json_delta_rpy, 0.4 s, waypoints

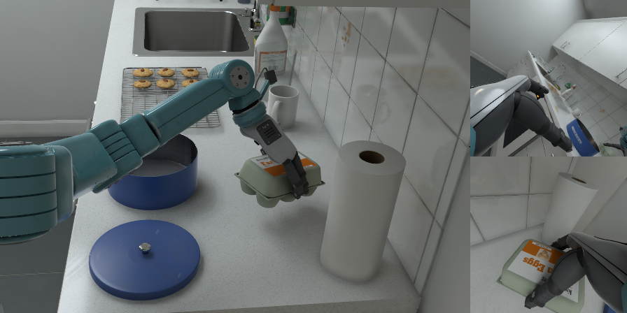R 453 -643 1011, 30 -26 -92, -87 -46 -15, 96, tips 16 -13 122, 21 106 124, 3 103 125. L 537 113 1047, -2 -100 3, -100 2 3, 96, tips 15 12 123, 21 -106 124, 4 -106 125. Camera -445 -396 1612, 84 -14 -52, -13 -99 5

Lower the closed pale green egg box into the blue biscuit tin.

{"right": {"position": {"x": 29.4, "y": 63.0, "z": 40.7}, "rotation": {"roll": -4.3, "pitch": -4.4, "yaw": 11.7}, "grip": 0.93, "thumb": {"thumb_x": -1.5, "thumb_y": 7.3, "thumb_z": 1.9}, "index": {"index_x": -0.6, "index_y": -9.6, "index_z": 2.6}, "middle": {"middle_x": 0.7, "middle_y": -9.8, "middle_z": 0.7}}, "left": {"position": {"x": 0.0, "y": 0.0, "z": -0.2}}}
